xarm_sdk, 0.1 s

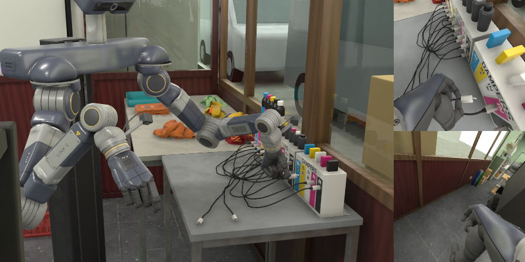R 447 -269 234, 11 23 -97, 91 -42 0, 36, tips 15 12 111, 15 82 113, 7 44 74, -10 40 66, -21 39 60. L 530 372 98, 56 -1 -83, 67 -58 46, 0, tips 14 -39 105, 19 -52 107, 6 -45 63, -10 -43 56, -22 -42 51. Base. Camera 1071 -1014 692, -53 80 -28, 83 55 0
right.set_servo_cartesian([447.4, -268.6, 233.8, 180.0, -15.0, 64.9])
right.set_gripper_position(318)
right.move_thumb(15.1, 11.7, 111.5)
right.move_index(14.7, 81.7, 112.9)
right.move_middle(6.5, 43.5, 74.3)
right.move_ring(-9.7, 40.0, 66.4)
right.move_little(-20.9, 39.4, 59.8)
left.set_servo_cartesian([529.8, 371.6, 97.8, 150.8, -18.8, 59.5])
left.set_gripper_position(0)
left.move_thumb(14.3, -38.5, 105.3)
left.move_index(19.4, -51.8, 106.8)
left.move_middle(6.2, -44.6, 62.6)
left.move_ring(-10.4, -42.6, 55.7)
left.move_little(-21.9, -41.8, 51.1)
base.move(0.0, 0.0, 0.0)

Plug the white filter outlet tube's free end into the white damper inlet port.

right.set_servo_cartesian([447.2, -268.9, 233.8, 180.0, -15.0, 64.9])
right.set_gripper_position(319)
right.move_thumb(15.1, 12.0, 111.5)
right.move_index(14.6, 81.9, 113.0)
right.move_middle(6.4, 43.4, 73.7)
right.move_little(-21.2, 39.4, 59.5)
left.set_servo_cartesian([537.5, 380.8, 92.7, 150.0, -18.3, 61.3])
left.set_gripper_position(5)
left.move_thumb(21.0, -61.6, 88.8)
left.move_index(24.2, -31.2, 90.4)
left.move_middle(6.2, -44.5, 63.1)
left.move_ring(-10.6, -42.9, 55.4)
left.move_little(-21.4, -41.5, 51.5)
base.move(0.0, 0.1, 0.0)
